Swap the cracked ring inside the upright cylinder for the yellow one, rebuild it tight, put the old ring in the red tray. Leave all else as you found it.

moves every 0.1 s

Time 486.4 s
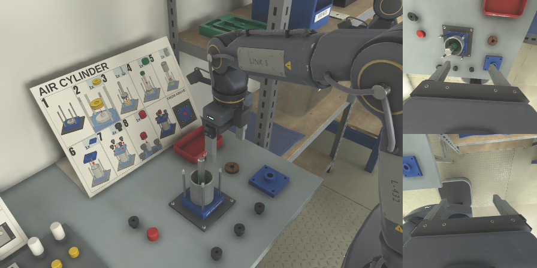C539 R602614434500600500567500575110e672541403 L515623389499600500567500574092e555540326

L544526516e512499512
L541534516e509502517
L537538514e508504521
L533539512e508506522
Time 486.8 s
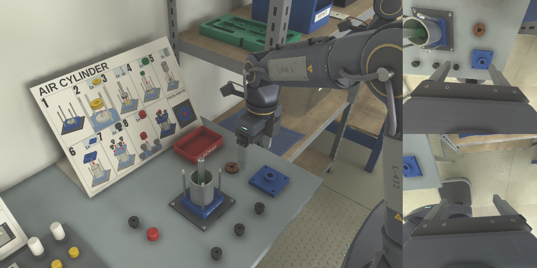C539 R602614434500600500567500575110e672541403 L532637396499600500567500574092e559541332

L531537511e508507523
L523528508
L517519505
L508509502
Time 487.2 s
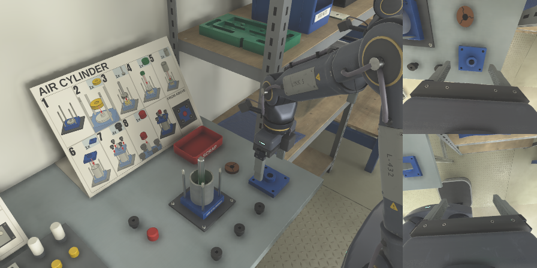C539 R602614434500600500567500575110e672541403 L542649400500600500567500574092e562543340

hold
hold
hold
hold
L500506499
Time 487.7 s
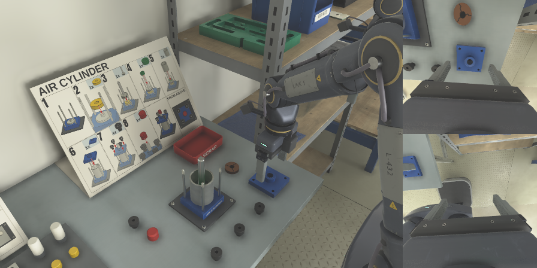C539 R602614434500600500567500575110e672541403 L543650400500600500567500574092e562543341

L500514499
L500520500
L500521500
L500519499
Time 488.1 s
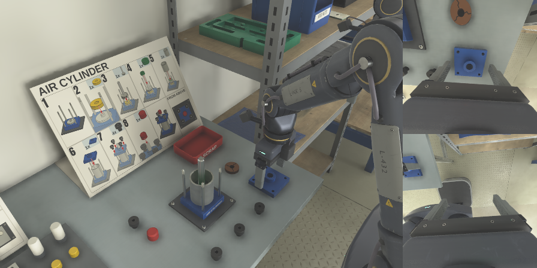C539 R602614434500600500567500575110e672541403 L543658400500600500567500574092e561546346

L500515499
L500509499
hold
hold
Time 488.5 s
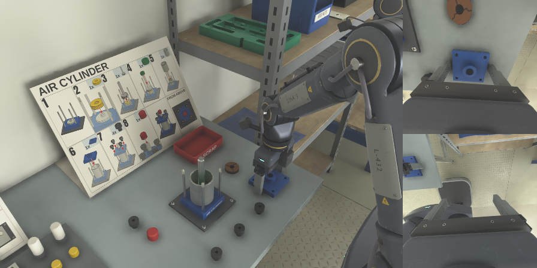C539 R602614434500600500567500575110e672541403 L543662400500600500567500574092e560547348

L500499499500500500460
L500500499500500500460
L500500499500500500460
L501499499500500500460
L501499499500500500460
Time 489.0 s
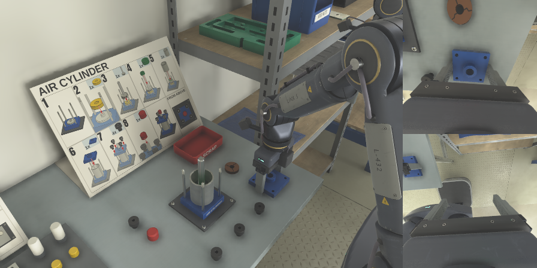C539 R602614434500600500567500575110e672541403 L543662400500600500567500574078e560547348

L500499499500500500490
L500499499501500500490
L500499499501500500490
L500499499500500500500
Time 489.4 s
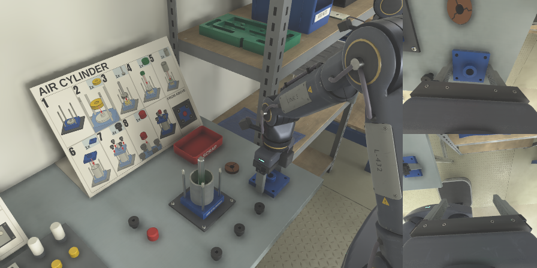C539 R602614434500600500567500575110e672541403 L543662400500600501567500574077e560547348

hold
hold
hold
hold
L499490499
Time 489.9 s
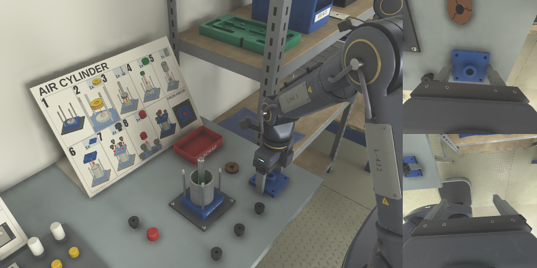C539 R602614434500600500567500575110e672541403 L543662400500600500567500574077e560547348

L496479497
L489468494
L481461491
L475456489
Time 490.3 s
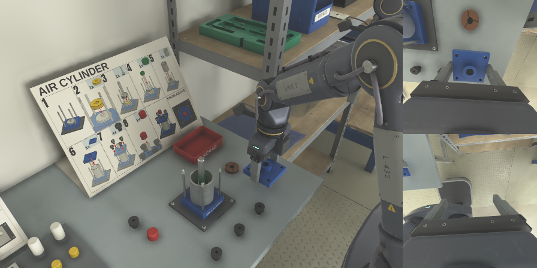C539 R602614434500600500567500575110e672541403 L537648398500600500567500574077e560544340

L474454488
L472453487
L470454487
L466459485
